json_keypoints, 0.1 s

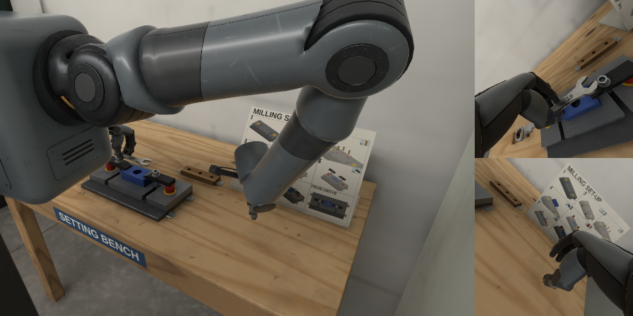R 361 -341 139, 0 0 -100, 100 0 0, 39, tips 17 19 123, 26 75 125, 6 74 125, -13 40 67. L 451 152 144, 0 12 -99, -100 0 0, 14, tips 17 -31 123, 25 -61 124, 6 -61 124, -13 -42 57. Base. Camera -251 -511 637, 82 31 -49, 36 -93 2
{"right": {"points": [360.6, -340.6, 258.9, 331.3, -341.1, 138.8, 390.1, -341.2, 138.9], "thumb": [16.8, 19.1, 123.5], "index": [26.1, 74.6, 124.5], "middle": [5.6, 74.2, 124.9], "ring": [-13.1, 40.3, 66.6]}, "left": {"points": [450.6, 137.6, 263.6, 434.0, 151.7, 144.4, 468.2, 151.5, 144.5], "thumb": [16.9, -30.8, 123.1], "index": [24.8, -61.4, 124.3], "middle": [5.6, -61.4, 124.2], "ring": [-13.5, -42.1, 56.9]}, "base": [0.0, 0.0, 0.000]}

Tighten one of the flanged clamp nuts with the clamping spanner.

{"right": {"points": [359.6, -340.7, 259.2, 330.3, -341.2, 139.1, 389.3, -341.4, 139.3], "thumb": [16.9, 19.2, 123.5], "index": [25.7, 75.2, 124.4], "ring": [-13.2, 40.3, 66.1]}, "left": {"points": [450.0, 137.4, 256.6, 440.6, 151.5, 137.3, 460.6, 151.4, 137.4], "thumb": [18.6, -45.8, 118.3], "index": [23.8, -52.7, 121.5], "middle": [5.6, -54.0, 121.2], "ring": [-13.2, -41.3, 57.3]}, "base": [0.1, 0.0, 0.000]}
